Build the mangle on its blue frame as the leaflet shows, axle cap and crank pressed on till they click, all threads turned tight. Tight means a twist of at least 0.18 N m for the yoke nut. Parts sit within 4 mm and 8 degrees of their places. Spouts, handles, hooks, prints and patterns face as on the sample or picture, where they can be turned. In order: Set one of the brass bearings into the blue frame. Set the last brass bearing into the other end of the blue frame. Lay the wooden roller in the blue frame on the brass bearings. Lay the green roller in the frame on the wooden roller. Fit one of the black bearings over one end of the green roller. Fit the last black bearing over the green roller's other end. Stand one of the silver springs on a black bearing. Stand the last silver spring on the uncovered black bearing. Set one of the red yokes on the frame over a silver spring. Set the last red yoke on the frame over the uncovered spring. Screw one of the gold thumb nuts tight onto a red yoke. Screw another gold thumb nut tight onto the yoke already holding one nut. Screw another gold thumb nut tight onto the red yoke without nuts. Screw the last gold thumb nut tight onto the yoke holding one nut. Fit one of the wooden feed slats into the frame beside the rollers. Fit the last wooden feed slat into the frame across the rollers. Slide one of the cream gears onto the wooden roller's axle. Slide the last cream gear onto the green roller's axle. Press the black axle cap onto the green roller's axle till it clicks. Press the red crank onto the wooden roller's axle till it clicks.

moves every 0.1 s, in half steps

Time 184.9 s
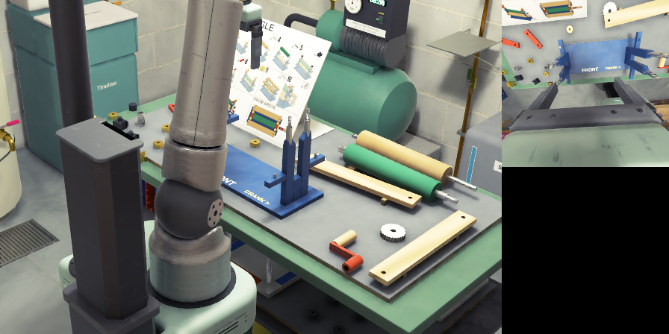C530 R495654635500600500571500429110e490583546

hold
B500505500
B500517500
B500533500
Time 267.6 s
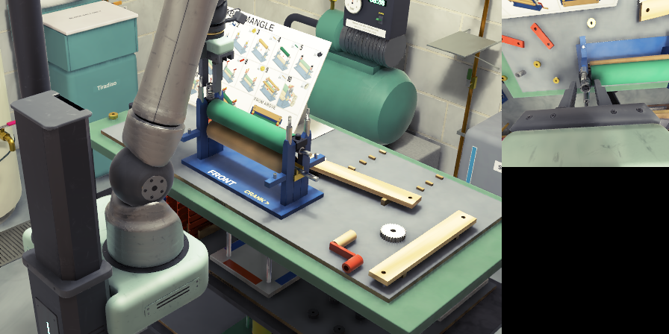C530 R480677650500600501571500429036e481585566

R480448516500494500500e497500500
R460446537500488500500
R440470556499484498500
R420498569499480498500
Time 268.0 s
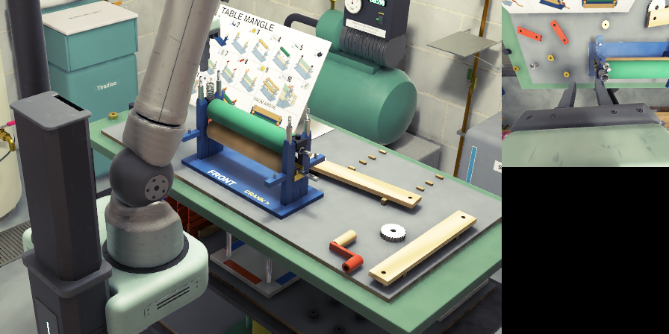C530 R469668659501600500578500437036e481586570

R415524576498480501500
R418540573500480500500
R423554570500480500500
R427564566501480502500e496556588
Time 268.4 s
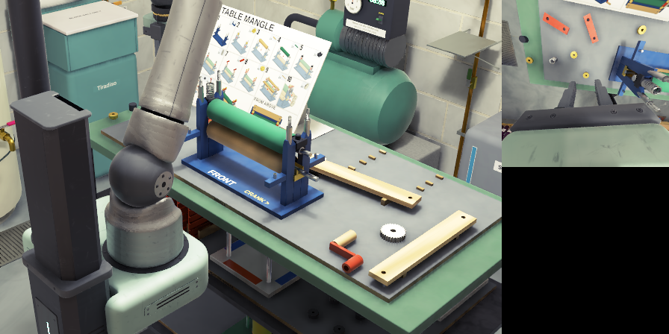C530 R451678675500600499586499450036e482596590

R435576560501480502500e492560583
R438584554503480500500e483560578
R443590551502480499500e481562572
R451592544500480500500
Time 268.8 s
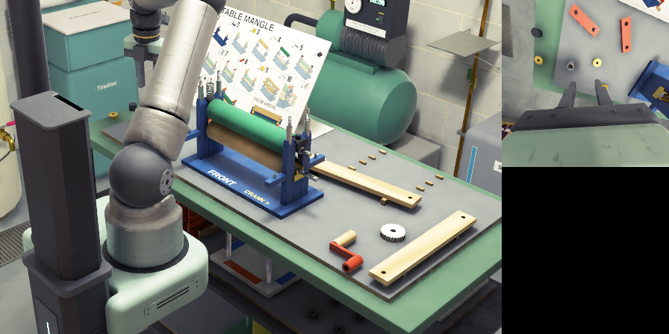C530 R438697687501600499593499463036e478610608

R460586537501482502500
R468574528503484500500
R481554518503490500500
R489536512500494500500
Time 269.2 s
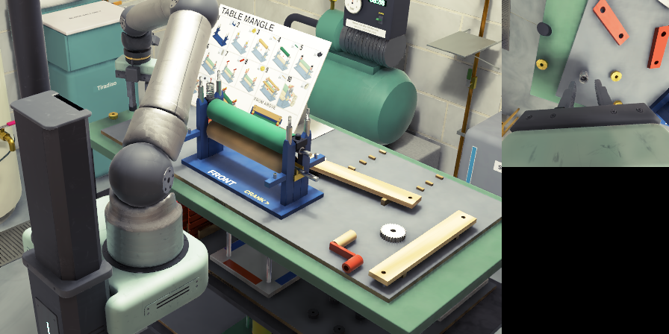C530 R432711692500600500596500473036e474621618

R495516507
hold
hold
hold
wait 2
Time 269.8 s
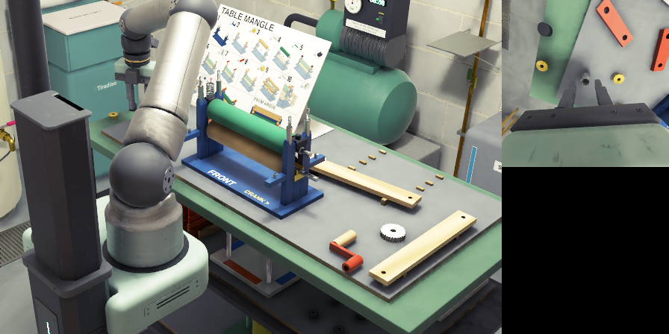C530 R431713693500600500596500474036e473622619

hold
R500516500
R500530500
R501534502
